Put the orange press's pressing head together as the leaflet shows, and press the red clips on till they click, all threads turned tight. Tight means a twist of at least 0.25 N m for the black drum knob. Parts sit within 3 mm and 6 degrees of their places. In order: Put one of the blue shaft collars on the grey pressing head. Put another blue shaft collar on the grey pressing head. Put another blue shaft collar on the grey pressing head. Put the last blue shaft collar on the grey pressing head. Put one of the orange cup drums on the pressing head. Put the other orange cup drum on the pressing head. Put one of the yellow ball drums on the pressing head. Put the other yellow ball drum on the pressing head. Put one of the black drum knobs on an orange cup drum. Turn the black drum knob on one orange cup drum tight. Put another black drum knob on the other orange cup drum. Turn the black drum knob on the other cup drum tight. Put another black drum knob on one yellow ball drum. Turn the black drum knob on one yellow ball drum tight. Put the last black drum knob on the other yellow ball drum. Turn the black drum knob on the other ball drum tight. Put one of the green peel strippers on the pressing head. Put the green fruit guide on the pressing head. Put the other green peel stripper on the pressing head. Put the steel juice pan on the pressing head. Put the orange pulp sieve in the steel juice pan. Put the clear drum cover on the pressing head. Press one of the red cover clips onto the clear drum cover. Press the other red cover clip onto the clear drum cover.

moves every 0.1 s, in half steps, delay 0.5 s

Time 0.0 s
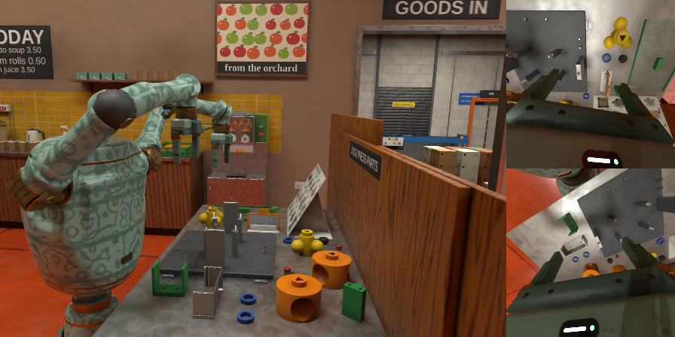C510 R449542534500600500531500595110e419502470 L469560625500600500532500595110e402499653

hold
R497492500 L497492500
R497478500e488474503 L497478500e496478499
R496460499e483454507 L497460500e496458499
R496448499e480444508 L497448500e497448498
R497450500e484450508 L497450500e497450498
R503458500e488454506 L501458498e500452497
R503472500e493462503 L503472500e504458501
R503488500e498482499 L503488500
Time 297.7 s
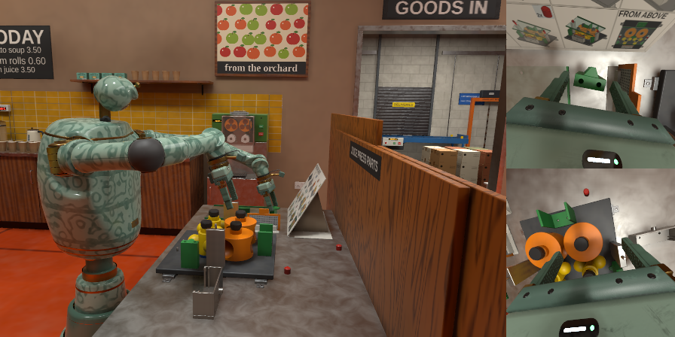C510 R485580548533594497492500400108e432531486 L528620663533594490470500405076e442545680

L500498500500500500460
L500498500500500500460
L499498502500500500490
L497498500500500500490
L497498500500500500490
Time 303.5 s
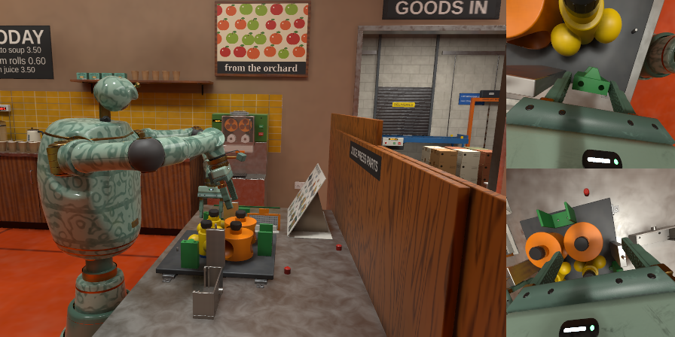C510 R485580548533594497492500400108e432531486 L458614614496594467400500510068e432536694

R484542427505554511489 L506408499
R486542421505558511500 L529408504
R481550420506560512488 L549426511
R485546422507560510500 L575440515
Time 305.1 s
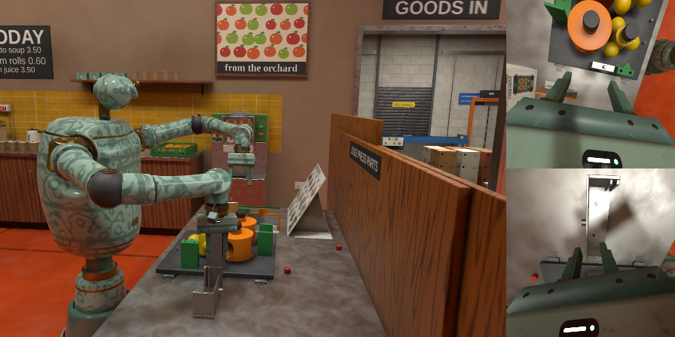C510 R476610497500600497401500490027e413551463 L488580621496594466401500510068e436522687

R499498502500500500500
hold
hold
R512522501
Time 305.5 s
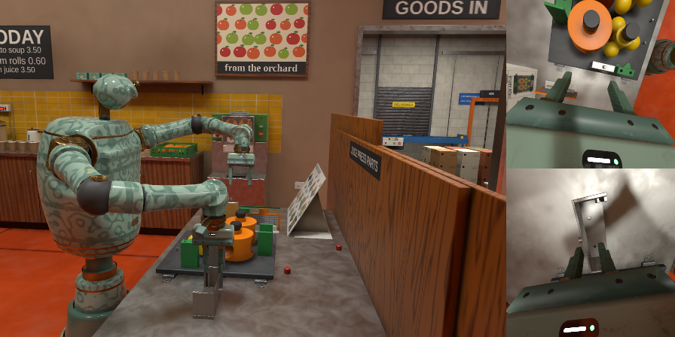C510 R475613492500600500400500503027e410553461 L488580621497594467400500510068e436522687

R520542502
R516550502
R504544501
R499526502
R497508500
hold
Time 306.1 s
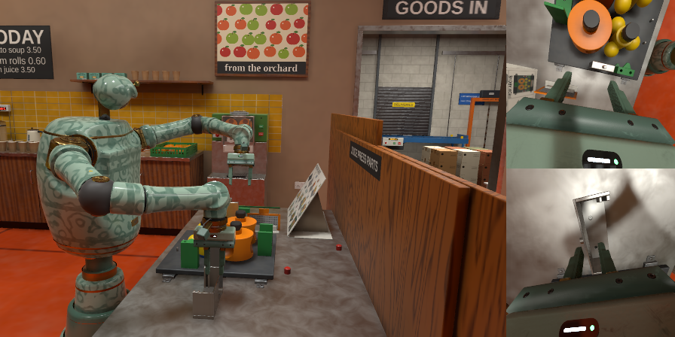C510 R477617492500600500400500503027e412555463 L488580621497594467400500510068e436522687

R500500500500498500472
hold
hold
hold
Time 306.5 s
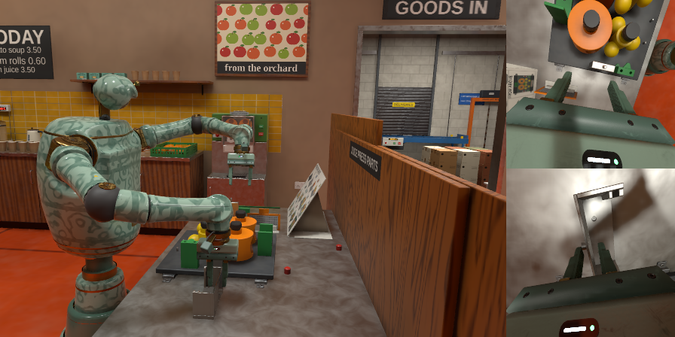C510 R478624493500600500400500503027e413558465 L488580621497594467400500510068e436522687

hold
hold
R498470503500496500500
R495438506500486500500
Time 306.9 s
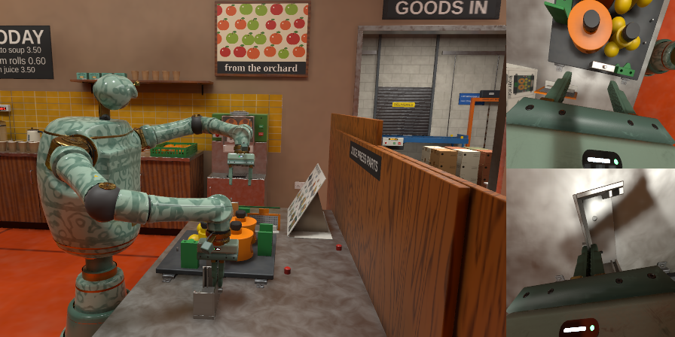C510 R478624493500600500400500502003e413558465 L488580621497594467400500510068e436522687

R493408517500466500500
R486392527500448500500 L497498500
R485384531500438500500
R483386534502436501500
R479392539502434501500
R476398547500432500500
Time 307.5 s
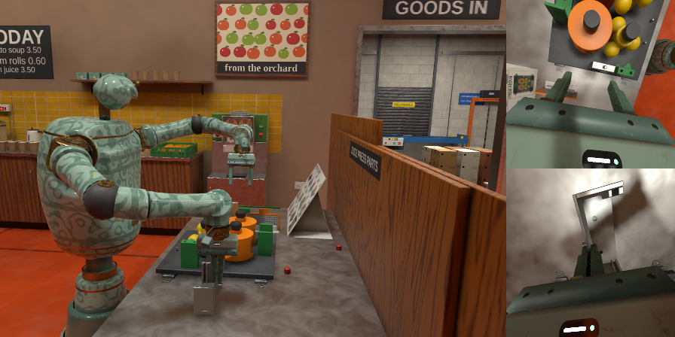C510 R478616493500600500400500495003e412552463 L488580621497594467400500510068e436522687

R471412558500432500500
R465428566502432501500
R458446576502430501500
R452460586500430500500
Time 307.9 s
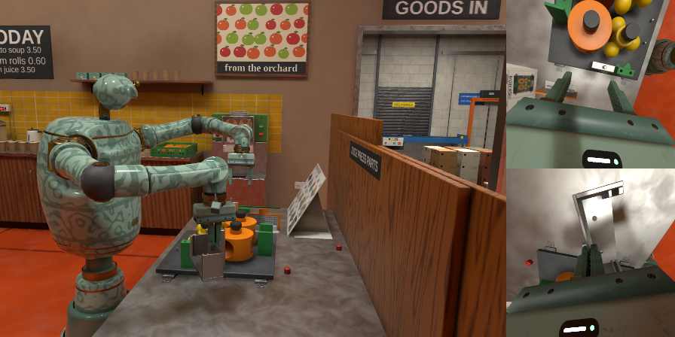C510 R474593500500600500412500453003e413540462 L488580621497594467400500510068e436522687

R448476596500432500500
R444488601500436500500
R443494602502436501500
R443496602502436501500
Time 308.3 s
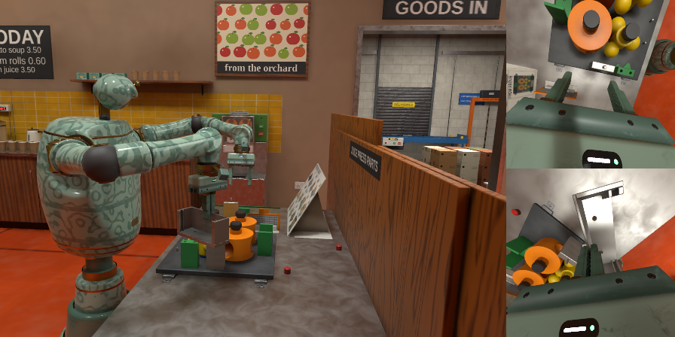C510 R467577512500600500445500416003e415531464 L488580621497594467400500510068e436522687

R443498602500436500500
R442498604500436500500
R442498604500434500500
R443500602500434500500
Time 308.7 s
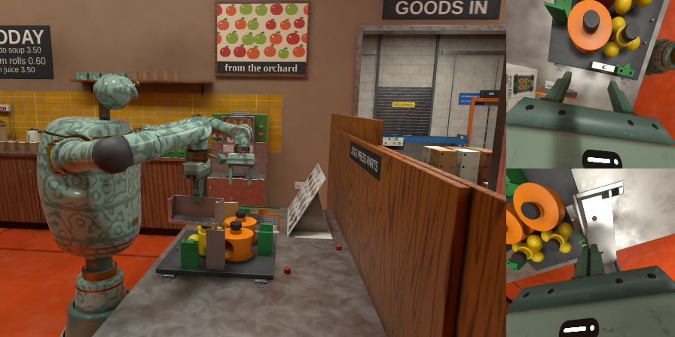C510 R456573531501600500492500400003e421528471 L488580621497594467400500510068e436522687

R448512593500434500500
R452526584502432501500
R461544568502432501500
R470558555500432500500
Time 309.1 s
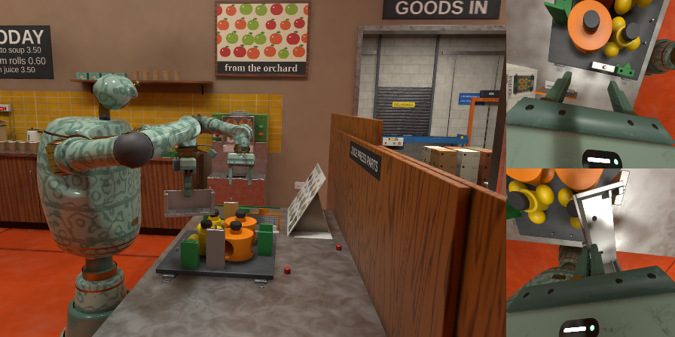C510 R444574552500600500538500408003e430526484 L488580621497594467400500510068e436522687

R480576538501432498500
R485586524500436500500
R493576510500450500500
R498556503500466500500
